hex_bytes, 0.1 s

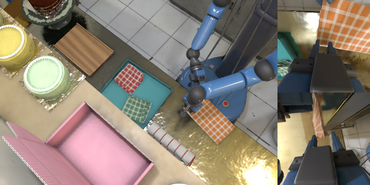R 281 1255 426, 19 30 -94, -22 94 25, 50. L 203 1229 335, 0 100 0, 65 0 -76, 30. Base. Camera 2078, -5 94 33, 100 5 0

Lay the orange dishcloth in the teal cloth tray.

80A7FF829800800800773802801817800800800AF3800800800
